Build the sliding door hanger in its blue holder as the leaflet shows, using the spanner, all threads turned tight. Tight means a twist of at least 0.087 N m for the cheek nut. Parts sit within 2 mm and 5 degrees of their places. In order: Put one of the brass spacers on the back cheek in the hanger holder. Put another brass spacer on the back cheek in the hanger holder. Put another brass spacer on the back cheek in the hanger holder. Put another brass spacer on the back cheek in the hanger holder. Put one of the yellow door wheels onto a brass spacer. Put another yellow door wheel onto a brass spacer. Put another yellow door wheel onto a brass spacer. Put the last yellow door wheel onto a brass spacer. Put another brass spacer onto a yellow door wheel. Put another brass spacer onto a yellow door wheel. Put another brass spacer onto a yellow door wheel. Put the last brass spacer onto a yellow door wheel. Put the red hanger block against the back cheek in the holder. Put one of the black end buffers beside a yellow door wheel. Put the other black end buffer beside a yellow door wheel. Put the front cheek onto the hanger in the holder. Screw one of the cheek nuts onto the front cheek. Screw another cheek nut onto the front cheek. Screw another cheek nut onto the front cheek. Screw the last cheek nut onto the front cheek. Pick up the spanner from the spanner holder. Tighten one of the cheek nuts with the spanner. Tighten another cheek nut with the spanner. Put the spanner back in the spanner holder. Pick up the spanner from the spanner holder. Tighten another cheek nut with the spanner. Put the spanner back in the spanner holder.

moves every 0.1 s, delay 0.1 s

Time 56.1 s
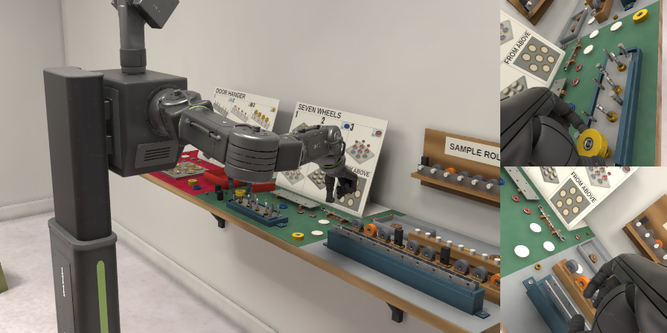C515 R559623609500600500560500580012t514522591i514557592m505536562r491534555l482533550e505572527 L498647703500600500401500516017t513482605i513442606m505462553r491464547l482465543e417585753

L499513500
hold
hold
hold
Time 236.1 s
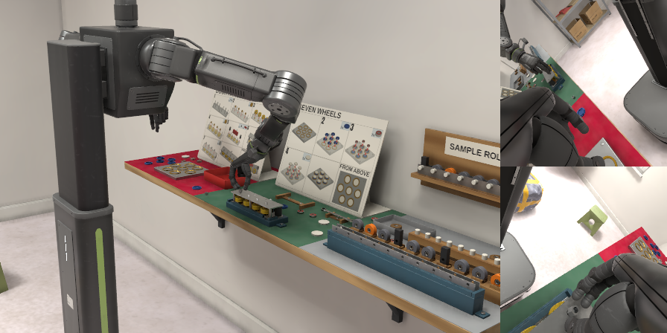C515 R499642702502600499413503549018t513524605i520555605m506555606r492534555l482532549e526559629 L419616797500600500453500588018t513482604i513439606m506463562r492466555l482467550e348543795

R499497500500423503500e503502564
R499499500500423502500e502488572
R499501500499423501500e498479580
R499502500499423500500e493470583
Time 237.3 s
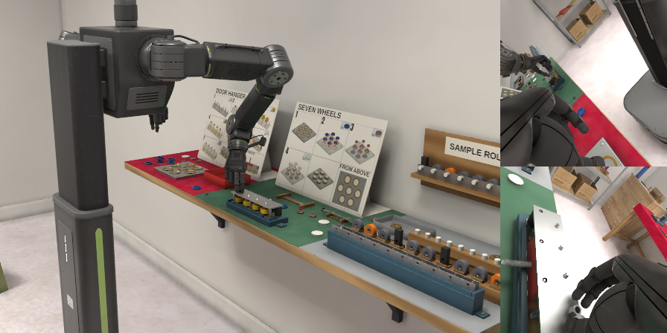C515 R498644703500600500492500400018t513524605i520555605m506555606r492534555l482533550e522547682 L419616797500600500453500588018t513482604i513439606m506463562r492466555l482467550e348543795

hold
hold
R499500499500501500500t500502500i500497500m500497500
R499500499500503500500t500505500i500495500m500494500
R500500499501504500500t500505500i499494500
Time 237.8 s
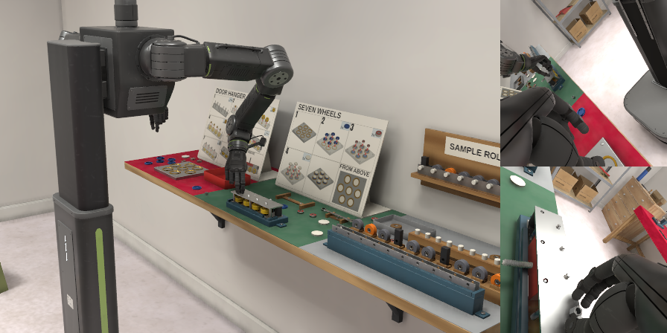C515 R498644703500600500493500400017t513524605i520554605m506554606r492534555l482533550e521547682 L419616797500600500453500588018t513482604i513439606m506463562r492466555l482467550e348543795

R500500499501506500500t500505500i499494500m500494500
R500499498500509500500t500505500i500494500m500494500
R500499498500513500500t500503500i500494500m500494500
R500499498500521500500i500498499m500498499
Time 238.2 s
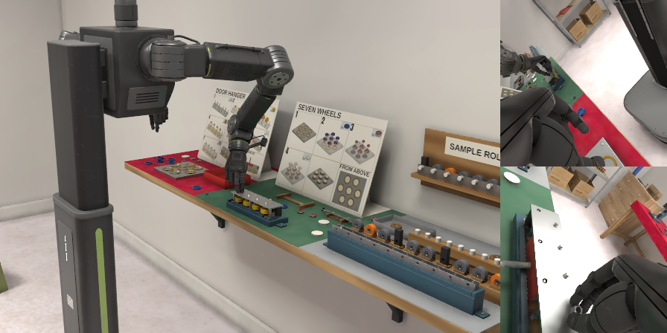C515 R498644703500600500487500401006t513529605i520547606m506547606r492534555l482533550e522548681 L419616797500600500453500588018t513482604i513439606m506463562r492466555l482467550e348543795

R500500499500532500500t501508497i499498498m499497497r500500499l500500499e508504482
R500500499500548500500t501513496i499497498m499495497r500500497l500500498
R500500499500563500500t501511496i499497499m499496498l501500498e515506460
R500500498500573500500i499496499l501501498e517511444
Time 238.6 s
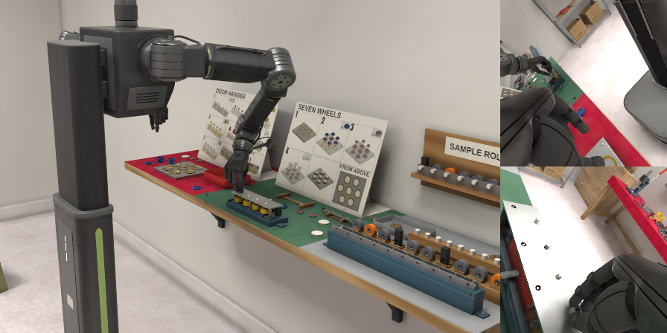C515 R498644703500600500459500409003t512530605i520545605m505545605r492534554l482533549e524549677 L419616797500600500453500588018t513482604i513439606m506463562r492466555l482467550e348543795

R499500498501579500500t502510496r500500498l501501498e516518430
R500499498501581500500i499495498r500500498l500500498
R500499498500582501500r500500498l500500498
R500499499500581501500
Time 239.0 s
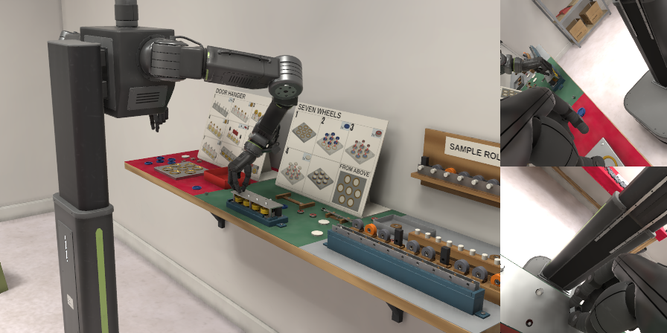C515 R498644703501600500407501464002t512530604i520545605m505544605r492534551l483534546e528553658 L419616797500600500453500588018t513482604i513439606m506463562r492466555l482467550e347543795

R500499499501580501500i499497499r500500498l500500498
R499499499501574501500e496500441
R500499499501567501500e494501449
R499499499501561501500i498495498r499501498l500501499e491507455
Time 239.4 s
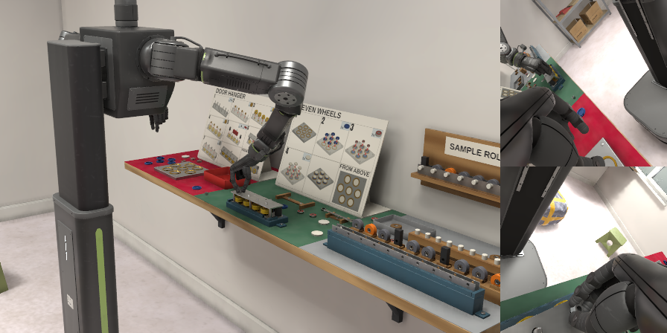C515 R498644703501600499411502545001t512531604i520545605m505545605r492534549l482534544e529554638 L419616797500600500453500588018t513482604i513439606m506463562r492466555l482467550e347543795

R498499499502556501500e485520454
R498499500502554501500
R498499500503555500500
R499499499502559499500
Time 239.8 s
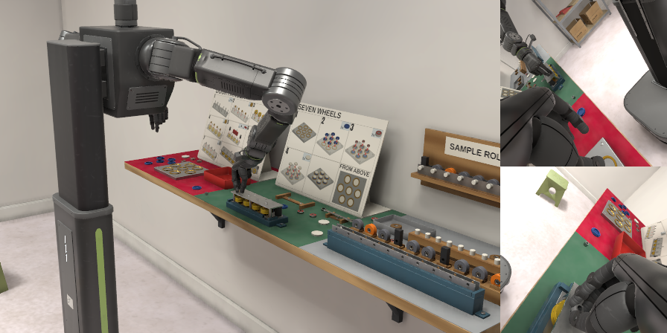C515 R498645703500600498453502588001t512531604i519545605m505545605r491534548l482535543e525558625 L419616797500600500453500588018t513482604i513439606m506463562r492466555l482467550e348543795

R500498499502564499500r500501499
R501498499502568498500
R501498499502572498500
R501499500502576498500e471553510
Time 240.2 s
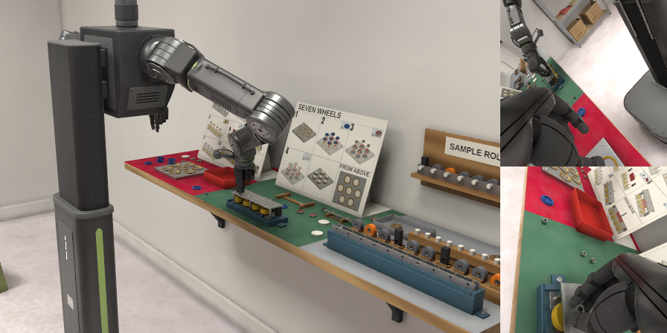C515 R498645703499600497513503599001t511532603i519545605m504546605r491535547l482535543e516572614 L419616797500600500453500588018t513482604i513439606m506463562r492466555l482467550e348543795

R501499500503565498500
R501499499502544498500
hold
hold
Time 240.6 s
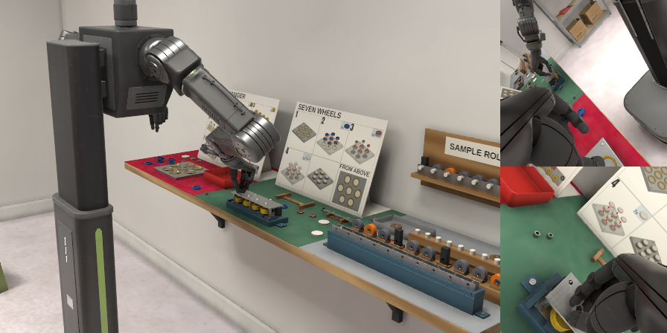C515 R498645703499600499573501569001t512531604i520546605m505545605r491535547l482535543e508586617 L419616797500600500453500588018t513482604i513439606m506463562r492466555l482467550e348543795

Rt502505499i499495498m501498499r500501500
Rt502506499
R500499499t501507498m500498499
R500499499501499500500t500504499i499497499m500499500
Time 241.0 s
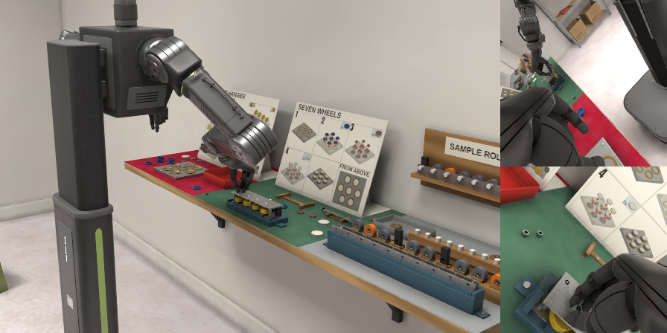C515 R498644703500600500578500563002t513530604i520546605m505545605r492536547l482535543e507587618 L419616797500600500453500588018t513482604i513439606m506463562r492466555l482467550e348543795

R500499499501497500500t500500499i499500500m499500500r500499500
R500498499500494500500t500499500i500501500m500501500
R500497499500489500500t500499500i500502500m500502500
R500495499500481500500t500498500i500502500m500503500
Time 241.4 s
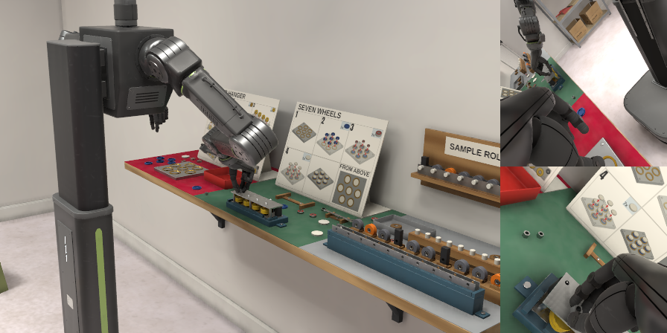C515 R498644703500600500576500565004t513529604i520547606m505545605r492535547l482535543e507587617 L419616797500600500453500588018t513482604i513439606m506463562r492466555l482467550e348543795

R500493499500471500500t500497500i500503500m500504500
R500492499500456500500t500494500i500507500m500508500r500500501l500499503
R500492499500442500500t500496500i500506500m500506500r500499505e523455488
R500493499500432501500t500498500r500499504
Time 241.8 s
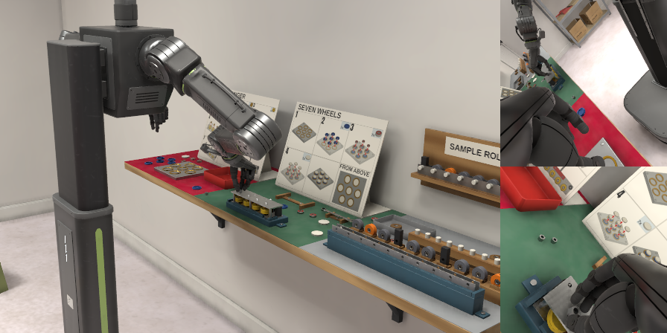C515 R498643703500600499557500582012t513526604i520551605m505551605r492535548l482534544e510581614 L419616797500600500453500588018t513482604i513439606m506463562r492466555l482467550e348543795

R499494499501428501500i500501500l501498503
R500495499502429502500r500500502l501499503
R502496500502433502500
R504496501502436501500r500500502
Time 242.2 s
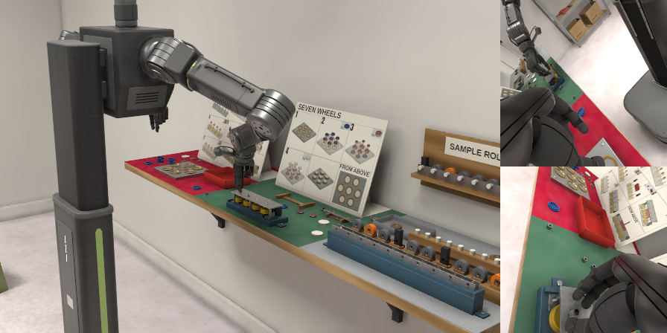C515 R497642702500600498487503599018t513524604i520555606m505554605r492534552l482532548e518567615 L419616797500600500453500588018t513482604i513439606m506463562r492466555l482467550e348543795

R504497501502434501500r500500502l500500501
R502497501501429501500l500500501
R499497501501424502500r500500502e510503551
R498496501501422503500
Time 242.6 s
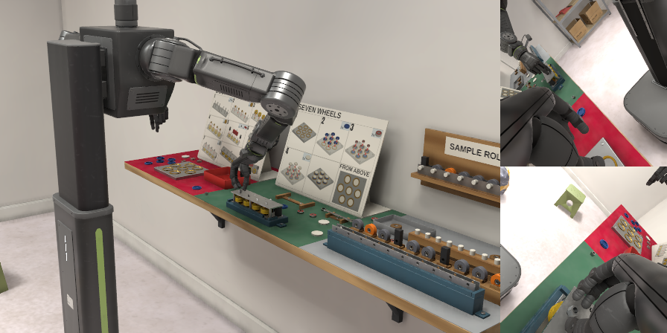C515 R499642702502600498427503568018t513524604i520555606m505554605r492534554l482533549e525559626 L419616797500600500453500588018t513482604i513439606m506463562r492466555l482467550e348543795

R498497501500421503500
R498498500500422502500e503498569
R499498500499422501500e501484577
R499499499499422500500e497472582
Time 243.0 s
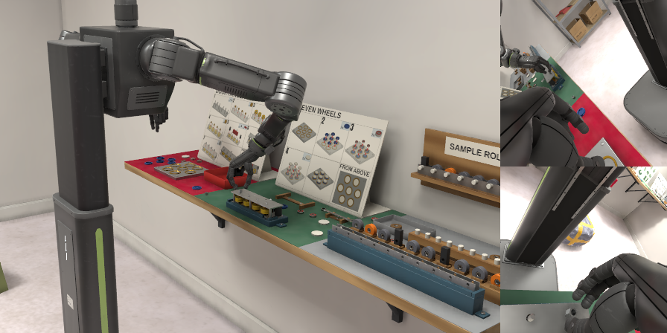C515 R498641703501600501400501494018t513524604i520555606m505554605r492534556l482533550e528561643 L419616797500600500453500588018t513482604i513439606m506463562r492466555l482467550e348543795

R500499499498421500500e491465583
R501501498498421499500e485468577
R501503498498421499500e479469573
R501505498498422499500e477476562
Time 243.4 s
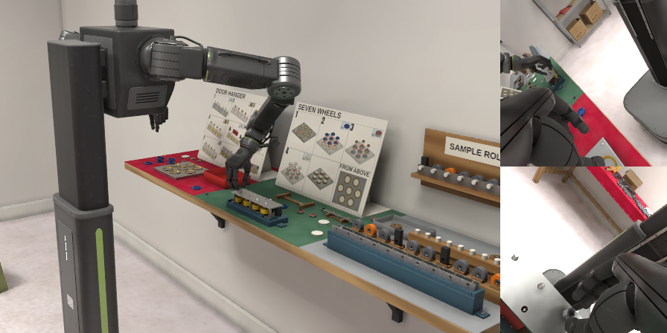C515 R498642703500600502436501423018t513524604i520555606m505554605r492534556l482533550e527552667 L419616797500600500453500588018t513482604i513439606m506463562r492466555l482467550e348543795

R501506498499422499500e476482553
R501506498499425499500e477488543
R500504499499444499500e482491531
R500502499499466499500e489495518
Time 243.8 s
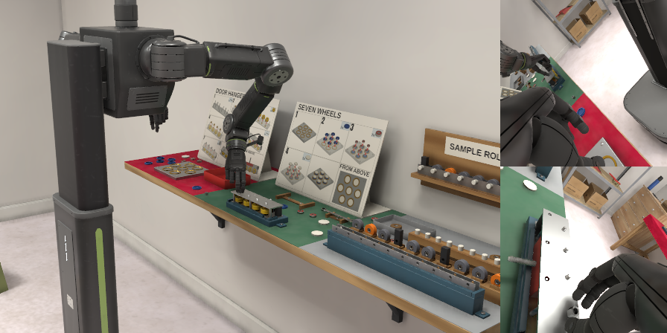C515 R498644703500600501512501401018t513524604i520555606m505554605r492534556l482533550e521546684 L419616797500600500453500588018t513482604i513439606m506463562r492466555l482467550e348543795

hold
hold
hold
hold
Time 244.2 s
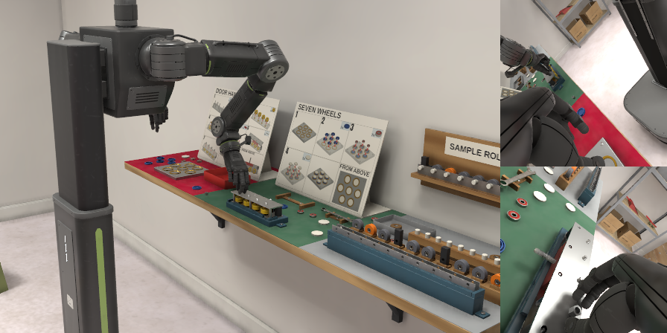C515 R498644703500600500540500408018t513524604i520555606m505554605r492534556l482533550e518545688 L419616797500600500453500588018t513482604i513439606m506463562r492466555l482467550e348543795

R500500499500501500500t500502500i500497500m500497500
R500500499500503500500t500504500i500494500m500495500
R500500499500505500500t500504500
R500500499500506500500t500504500i500494500m500495500
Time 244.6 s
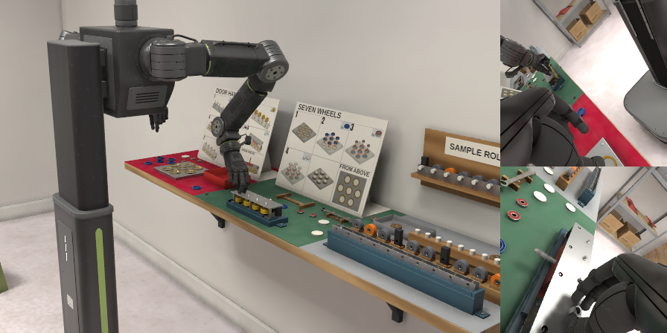C515 R498644703500600500539500408012t513526604i520551606m505551605r492534556l482533550e518545688 L419616797500600500453500588018t513482604i513439606m506463562r492466555l482467550e348543795

R499500498500509500500t500504500i500494500m500495500
R499500498500513500500t500504500i500494500m500495500
R499500498500521500500t500499500i500495499m500495500
R500500498500531500500t500503499i499497499m500499499
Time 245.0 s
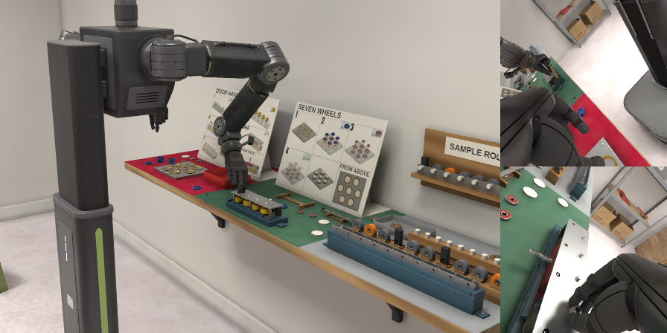C515 R498644703500600500529500404004t513529605i520545606m505546606r492534556l482533550e519545687 L419616797500600500453500588018t513482604i513439606m506463562r492466555l482467550e348543795

R500500499501546500500t501508497i499496498m500498498r500500498l500500499e511508480
R500500499501559500500t501513496i498495498m500498498l501500498
R500500499501568500500r500500497
R500500499500573501500m500497498l501500498e518510457
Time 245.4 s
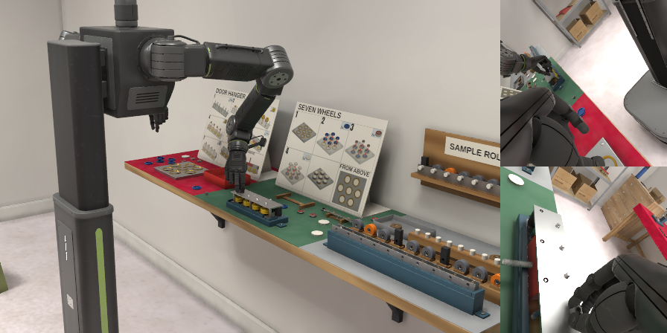C515 R498644703501600500482500402002t512530604i520544606m505545605r492534554l482533548e521548682 L419616797500600500453500588018t513482604i513439606m506463562r492466555l482467550e348543795

R500499498500575501500t502510497i499494497m500496498r500500498l500500498
R499499499500575501500r500500498l500500498e516514444
R500499499500575500500
R500499499500575500500t503510497i498495499r500500498l500500498
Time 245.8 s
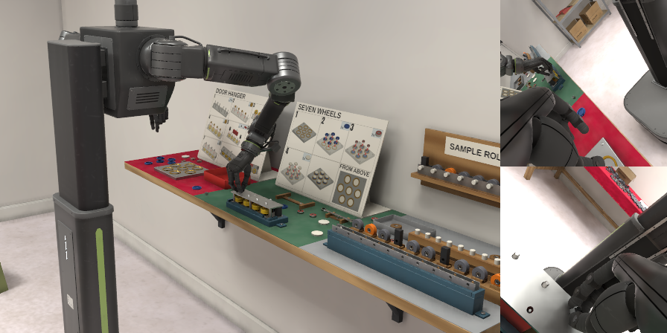C515 R498644703500600500418500442001t512530604i521544605m505545605r492534551l482533546e527551668 L419616797500600500453500588018t513482604i513439606m506463562r492466555l482467550e347543795

R500499499501575500500
R500499498501576500500i498495498r500500498l500501498
R500500498501576500500e499504434
R500499499501574501500e496503440
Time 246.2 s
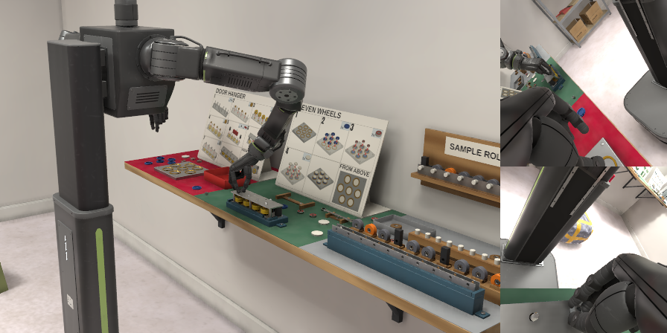C515 R498645703501600499401501517002t512530604i520544606m505545605r492534549l482533544e529553648 L419616797500600500453500588018t513482604i513439606m506463562r492466555l482467550e348543795

R500499499501567501500i498494498r500501499l500501499e496498453
R500499499502558501500e496497468
R498499499502551501500e492508465
R497499500502550501500
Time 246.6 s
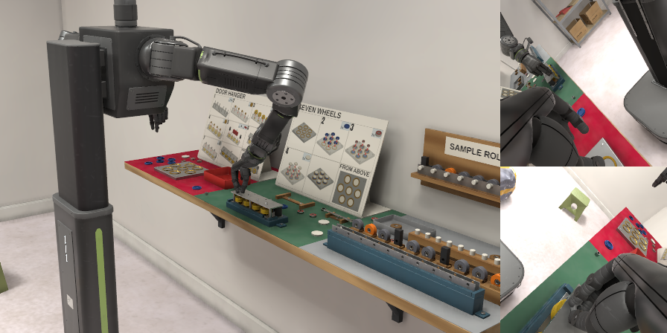C515 R499645703501600498436502577001t513532604i520546606m505546605r492534548l482534543e528553633 L419616797500600500453500588018t513482604i513439606m506463562r492466555l482467550e348543795

R497499499502553501500t502508497r499501499l500501500
R499499499502557500500
R501499498502559499500
R502499498502562498500
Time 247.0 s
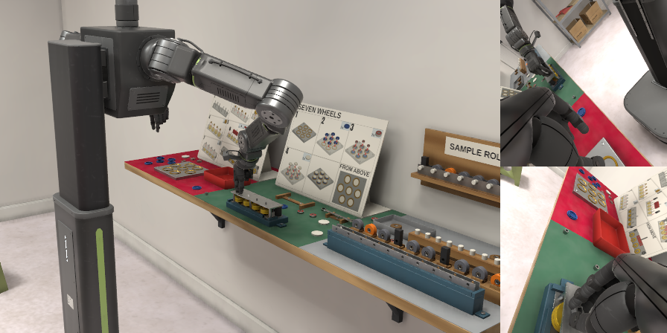C515 R498645703499600498484502599001t511530604i519543605m505545605r491535547l482535543e522563620 L419616797500600500453500588018t513482604i513439606m506463562r492466555l482467550e348543795

R502499499502564498500
R501499499502567498500
R501499499502569498500e475549515
R501499499502554498500
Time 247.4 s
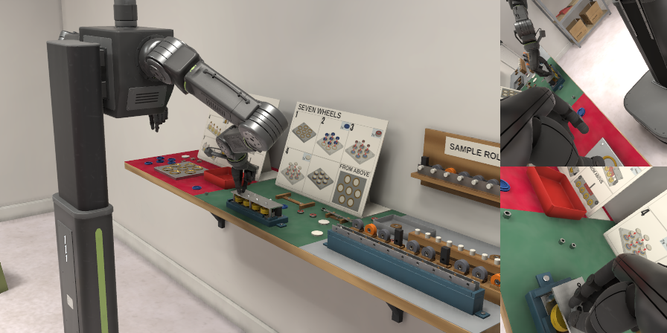C515 R498645703499600498548502588001t512531604i520545606m505546605r491535547l482535543e513577614 L419616797500600500453500588018t513482604i513439606m506463562r492466555l482467550e348543795

R500499499502534498500
R500499499501516498500
hold
hold
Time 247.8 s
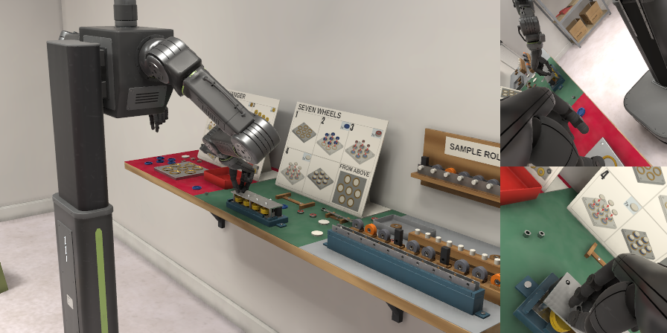C515 R498645703500600500577500564002t513531604i520545606m505545605r491535547l482535543e508586618 L419616797500600500453500588018t513482604i513439606m506463562r492466555l482467550e348543795

hold
R500499499500498500500t502507498i499494498m500498499r500501499
R500499499500496500500t501503499i500498499m500499499r500501500
R500498499500492500500t500499500i500501500m500501500r500499500
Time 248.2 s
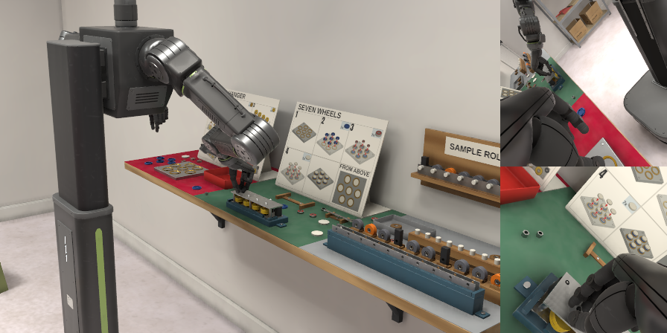C515 R498645703500600500577500563002t513530604i520545606m505545605r491536547l482535543e508587618 L419616797500600500453500588018t513482604i513439606m506463562r492466555l482467550e348543795

R500496499500487500500t500499500m500501500r500499500
R500494499500477500500t500498500i500502500m500502500
R500492499500466500500t500498500i499502500m500503500
R500492499500450500500t500495500i500506500m500507500r500500501l500500501
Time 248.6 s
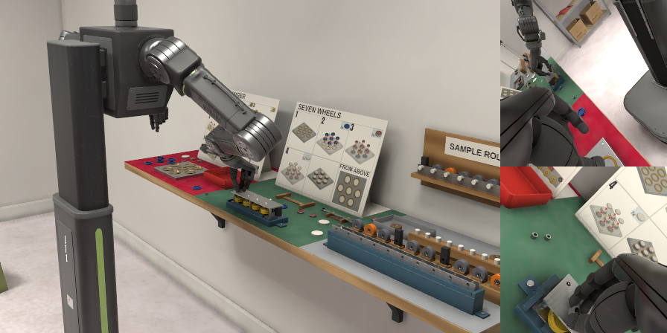C515 R498644703500600500566500575006t513528604i520547606m505547605r491535547l482535543e509584617 L419616797500600500453500588018t513482604i513439606m506463562r492466555l482467550e348543795

R499492499500438501500i499508499m500507500l500498502e523453490
R499494499500430501500t500498500r500499505l501497503e528448501
R500495499501427502500r500499504l500499503
R501496500502431502500i500501500l500500503
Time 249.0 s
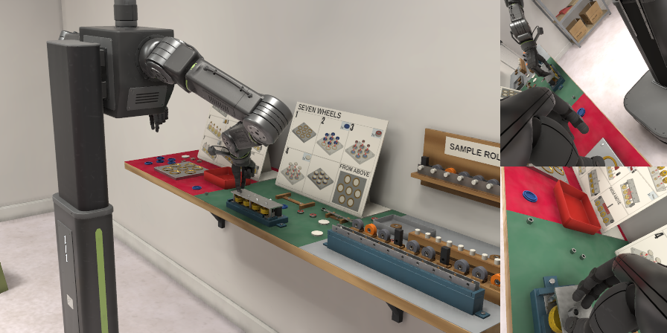C515 R497642703501600497509502600018t513524604i519554605m505554605r491534550l482533545e515572614 L419616797500600500453500588018t513482604i513439606m506463562r492466555l482467550e348543795

R503496500502435501500r500500502l500500502
R505496501502438500500
R505497500502434500500r500500502l501500501
R502497501501429501500l501500501
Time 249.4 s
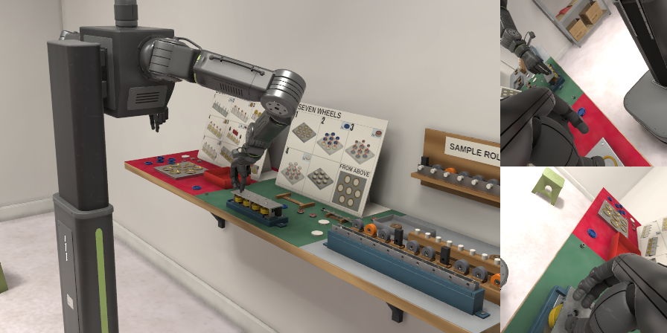C515 R498642702502600498443502582018t513524604i519555605m505554605r492534553l482533548e525558623 L419616797500600500453500588018t513482604i513439606m506463562r492466555l482467550e348543795

R499496501501424503500r500500502l500500501
R497496501500422503500l500500501e505508557
R498497500500422503500l500500501e503505563
R498498500499422502500
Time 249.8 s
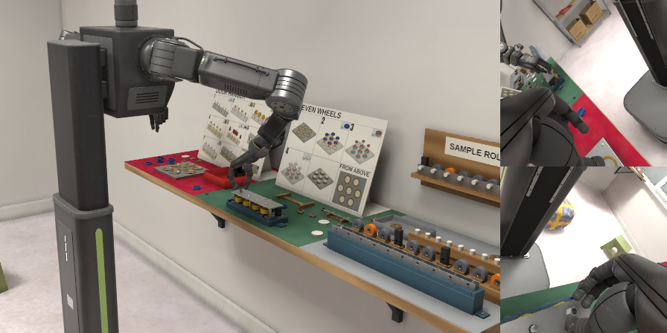C515 R498642703502600500402502518018t513524604i519555605m505554605r492534555l482533549e528558636 L419616797500600500453500588018t513482604i513439606m506463562r492466555l482467550e348543795

R499499500499422501500e498486573
R499499499499422501500e493477581
R500500499499422500500e489468580
R500501499498422499500e482468578
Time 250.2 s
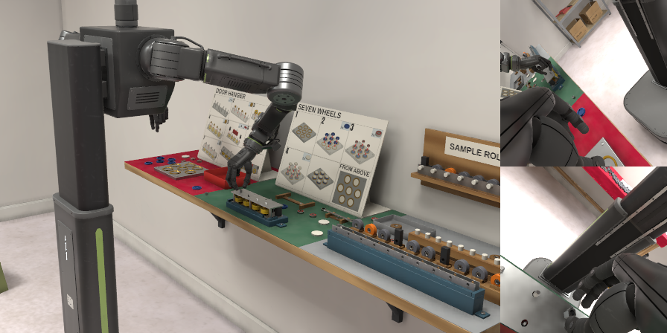C515 R498642703500600502419501441018t513524604i519555605m505554605r492534555l482533550e528556657 L419616797500600500453500588018t513482604i513439606m506463562r492466555l482467550e348543795

R501503498499421499500e479476567
R501505498499421499500e477481558
R501506498499421499500e477488548
R500506499499430499500e480490538
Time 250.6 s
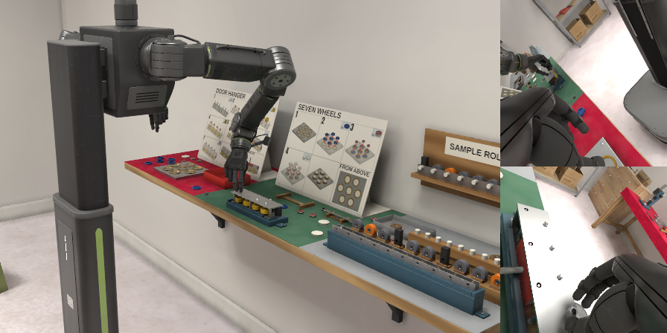C515 R498643703499600501487501401018t513524604i519555605m505554605r492534555l482533550e523548678 L419616797500600500453500588018t513482604i513439606m506463562r492466555l482467550e348543795

R500504499499451499500
hold
hold
hold
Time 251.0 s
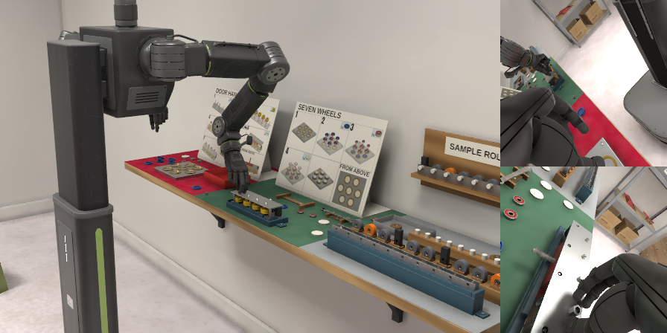C515 R498644703500600500538500407018t513524604i519555605m505554605r492534555l482533550e519546687 L419616797500600500453500588018t513482604i513439606m506463562r492466555l482467550e348543795

hold
hold
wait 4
R499500498500501500500t500503500i500496500m500496500
R499500498500503500500t500504500
